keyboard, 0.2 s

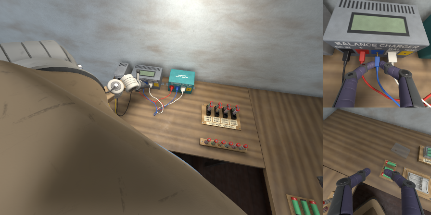R 558 494 -47, 63 77 10, 16 0 -99, 31, tips 0 -24 146, 0 24 146. L -119 635 533, 16 80 59, 99 -10 -13, 7, tips 0 12 145, 0 -11 146. Base. Head 45 60. Camera 1512, 0 86 50, 100 0 0

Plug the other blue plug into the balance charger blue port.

R> s1 L> d1 w7 x7 thumb 0 -2 -1 index 0 2 -2
